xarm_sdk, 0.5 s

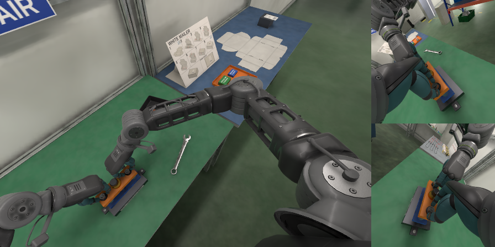R 486 -54 117, 1 0 -100, 17 98 0, 10, tips 15 29 125, 16 65 126, 6 43 69, -10 41 63. L 485 53 117, 1 0 -100, 16 99 1, 11, tips 16 -28 125, 15 -66 126, 6 -43 68, -10 -40 64. Base. Camera 204 -55 702, 35 -43 -83, -78 -63 0
right.set_servo_cartesian([485.7, -54.4, 117.3, -179.9, 0.5, 170.0])
right.set_gripper_position(90)
right.move_thumb(14.9, 28.8, 124.7)
right.move_index(15.7, 64.7, 125.8)
right.move_middle(6.1, 43.0, 68.5)
right.move_ring(-9.8, 40.6, 63.1)
left.set_servo_cartesian([485.4, 53.3, 117.1, 179.7, 0.3, 170.9])
left.set_gripper_position(98)
left.move_thumb(15.7, -28.4, 124.6)
left.move_index(14.8, -65.6, 126.0)
left.move_middle(6.2, -43.4, 68.2)
left.move_ring(-9.8, -39.9, 63.5)
base.move(0.0, 0.0, 0.0)

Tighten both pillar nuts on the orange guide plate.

right.set_servo_cartesian([485.0, -54.7, 117.5, -180.0, 0.5, 211.0])
right.set_gripper_position(83)
right.move_thumb(15.2, 28.8, 124.7)
right.move_index(14.7, 64.4, 125.2)
right.move_middle(6.2, 43.2, 73.2)
right.move_ring(-9.8, 40.3, 66.0)
left.set_servo_cartesian([485.2, 53.3, 116.7, 179.9, 0.2, 209.0])
left.set_gripper_position(94)
left.move_thumb(14.7, -28.4, 124.6)
left.move_index(14.4, -65.2, 125.9)
left.move_middle(6.6, -43.0, 71.4)
left.move_ring(-9.8, -39.9, 65.4)
base.move(0.0, 0.1, 0.0)
